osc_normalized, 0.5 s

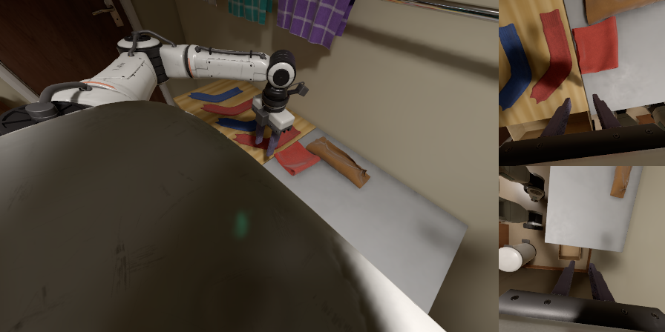R 452 -284 1032, 14 0 -99, 99 -1 14, 34. L 407 319 862, -4 6 -100, -10 -99 -5, 53. Base. Head 50 55. Camera 116 55 1299, 37 44 -82, 77 -64 0

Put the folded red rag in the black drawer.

[0.000, 0.000, 0.000, 0.000, 0.000, 0.000, 0.47, 0.425, -0.432, -0.083, 0.056, -0.064, -0.046, 0.17, 0.000, 0.000, 0.000, 0.000, 0.000]
